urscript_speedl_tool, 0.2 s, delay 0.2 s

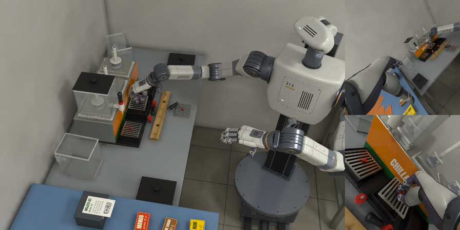R -174 1434 1455, -13 99 7, -98 -12 -14, 2, tips 15 36 124, 25 51 126, 6 54 125, -10 42 56, -22 41 51. L 244 1069 859, -31 93 19, 80 36 -48, 96, tips 15 12 123, 21 -106 124, 4 -106 125, -13 -107 122, -28 -104 102. Base. Camera 1527, 0 73 68, 100 -1 0

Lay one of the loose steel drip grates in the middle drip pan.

speedl(in_tool([0.001, 0.002, 0.003, 0.00, 0.00, 0.00]), a=5) # right
rq_move(255) # right
set_thumb([0.000, 0.000, 0.000]) # right
set_index([0.000, 0.000, 0.000]) # right
set_middle([0.000, 0.000, 0.000]) # right
set_ring([0.000, 0.000, 0.000]) # right
set_little([0.000, 0.000, 0.000]) # right
speedl(in_tool([0.000, 0.000, 0.000, 0.00, 0.00, 0.00]), a=5) # left
rq_move(0) # left
set_thumb([0.000, 0.000, 0.000]) # left
set_index([0.000, 0.000, 0.000]) # left
set_middle([0.000, 0.000, 0.000]) # left
set_ring([0.000, 0.000, 0.000]) # left
set_little([0.000, 0.000, 0.000]) # left
set_base([0.000, 0.000, 0.00])
